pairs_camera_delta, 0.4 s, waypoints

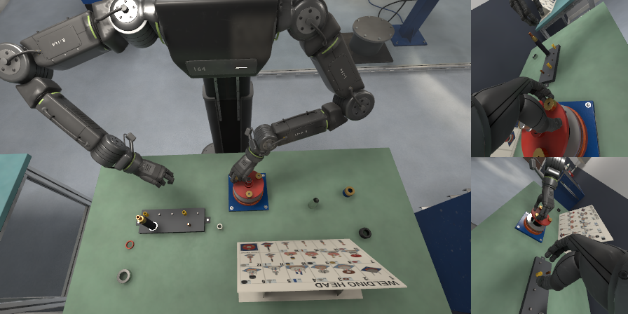R -246 72 795, 2 46 89, 97 20 -13, 37, tips 12 15 105, 20 64 105, 5 64 106, -9 34 55, -18 33 50. L 18 66 890, 2 46 89, 79 -56 27, 38, tips 12 -17 105, 20 -67 106, 3 -67 106, -8 -34 55, -17 -33 50. Base. Camera 936, -2 -46 -89

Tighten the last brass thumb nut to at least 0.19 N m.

R: position x=-1 y=-1 z=+0 grip=+1 thumb thumb_x=+0 thumb_y=+0 thumb_z=+0 middle middle_x=+0 middle_y=-1 middle_z=+0 ring ring_x=+0 ring_y=+0 ring_z=-1 little little_x=+0 little_y=+0 little_z=+0 | L: position x=+7 y=+4 z=-2 rotation rx=+1.1 ry=+15.1 rz=+29.7 grip=-17 thumb thumb_x=+0 thumb_y=+0 thumb_z=+0 index index_x=-1 index_y=+12 index_z=-2 middle middle_x=+1 middle_y=+13 middle_z=-3 ring ring_x=+0 ring_y=+0 ring_z=+0 little little_x=-1 little_y=+0 little_z=+0 | base forward=+0 left=+0 turn_left=+0.0
